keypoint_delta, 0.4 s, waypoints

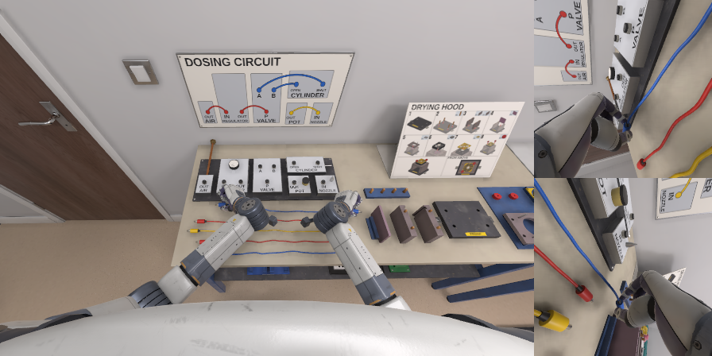R 307 706 353, 69 73 -5, 9 -3 100, 3, tips 15 36 124, 15 62 126, 6 45 64, -10 42 58, -22 41 52. L -156 706 381, -69 72 4, -3 3 -100, 4, tips 15 -33 124, 16 -59 126, 7 -45 64, -10 -42 57, -22 -41 52. Base. Head 0 55. Camera 755, 0 82 57, 100 0 0

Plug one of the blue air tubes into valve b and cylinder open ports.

R518438530439540504441540495t500505499i501494499m500500502r500499501l500500501 L482438519558541500554540491t501494499i501507498m500500501r500501502l501501501 B500500500
